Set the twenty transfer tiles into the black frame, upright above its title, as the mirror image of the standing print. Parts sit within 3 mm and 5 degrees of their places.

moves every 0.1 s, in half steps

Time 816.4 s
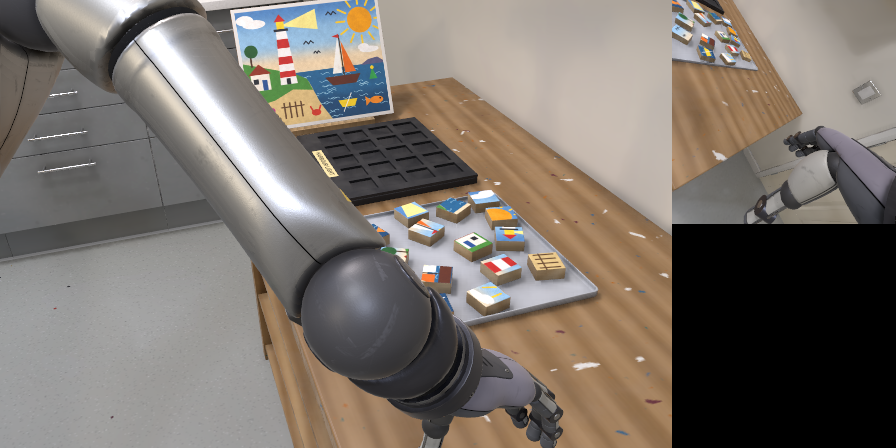C530 R521597337500600500587500550080t513490603i518589604m503590605r489590602e453514362

R499498501
B502501503
B509504511
B518507523
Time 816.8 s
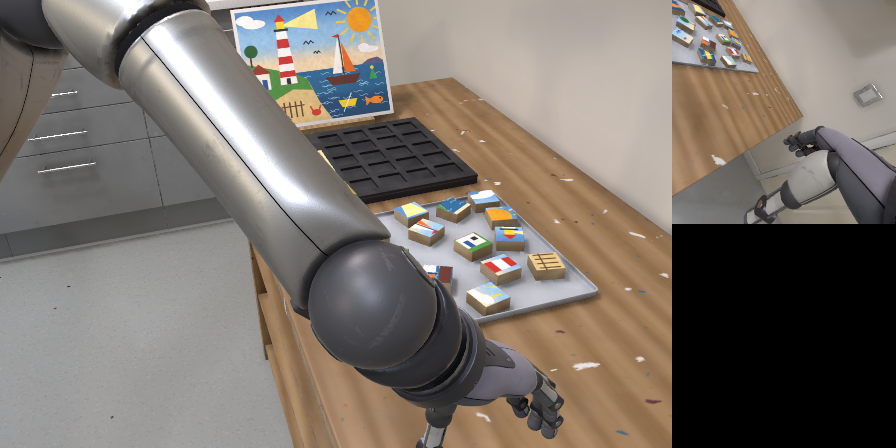C530 R522597341500600501586500551080t513490603i518589604m503590605r489590602e454514364

B528511535
B536515545
B543519555
B549523563
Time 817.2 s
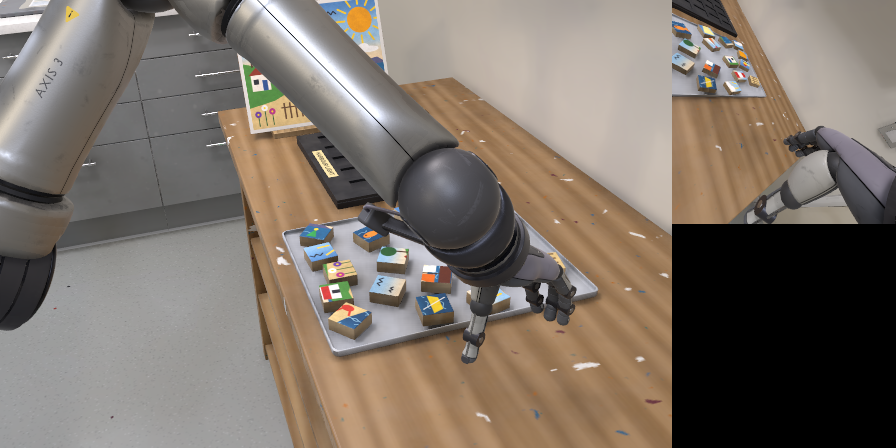C530 R536597377500600500578500563080t513490603i518589604m503590605r489590602e463514387

B554525570
B557527575
B560528578
B561529580
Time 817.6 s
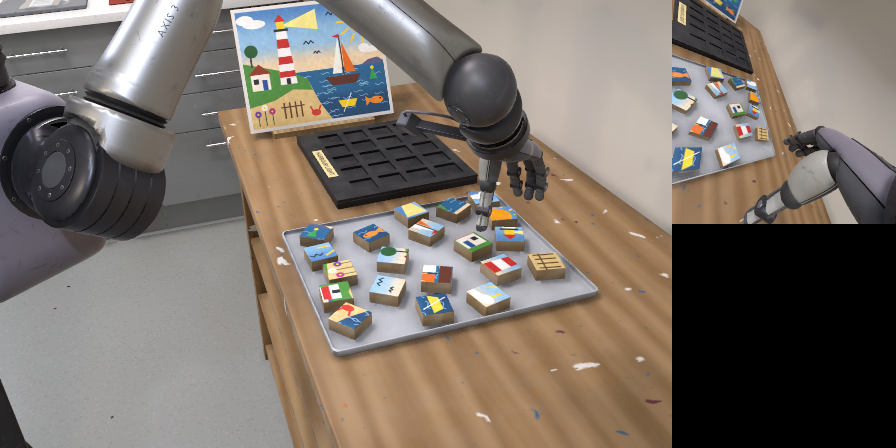C530 R545597436500600500562500579080t513490603i518589604m503590605r489590602e472514428

B561529580
B559529578
B557527574
B553524569
